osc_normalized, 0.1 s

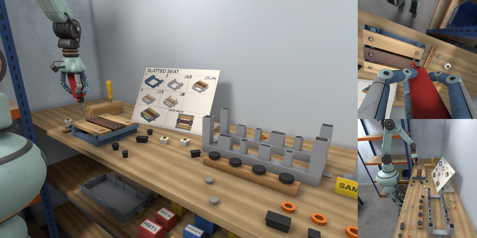R 326 178 186, 2 8 -100, 19 98 8, 28, tips 0 -8 138, 8 29 142, -24 -12 139. Base. Camera -114 -726 354, 74 60 -30, 62 -78 -2

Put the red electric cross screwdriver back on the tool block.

[-0.001, -0.002, -0.003, -0.002, -0.001, -0.006, 0.60, 0.000, 0.000, 0.000, 0.000, 0.000, 0.000, 0.000, 0.000, 0.000, 0.000, 0.000, 0.000]
